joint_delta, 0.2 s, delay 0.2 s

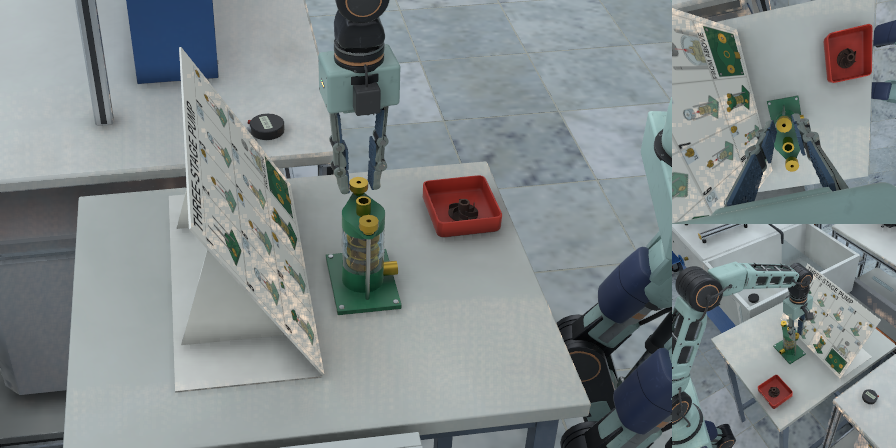R joints -27 29 -13 87 7 65 85, 534 161 162, -1 -1 -100, -95 -30 1, 30. Torso joints 367. Base. Camera 466 1402 1059, 6 -78 -62, -100 -8 0

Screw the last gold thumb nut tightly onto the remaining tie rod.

R578495606499448498028500 B500500500
